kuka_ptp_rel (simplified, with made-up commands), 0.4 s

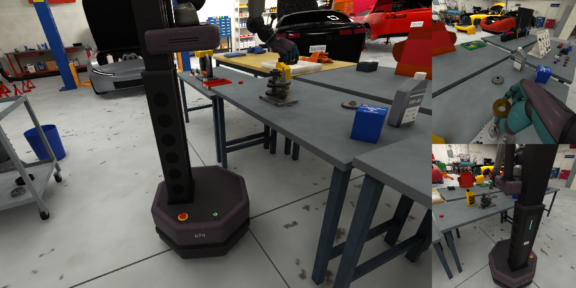R joints -6 50 18 129 38 -52 30, 484 117 879, 37 38 -85, 71 -71 0, 24, tips 15 20 124, 14 72 125, 7 45 63, -10 43 56, -22 42 51. Torso joints 745. Base. Camera 113 -984 1059, 0 88 -47, 100 -3 -7

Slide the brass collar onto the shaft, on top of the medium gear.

PTP_REL {A1 -2.51, A2 1.09, A3 1.03, A4 0.14, A5 1.84, A6 -1.84, A7 -0.11}
GRIP(8.6)
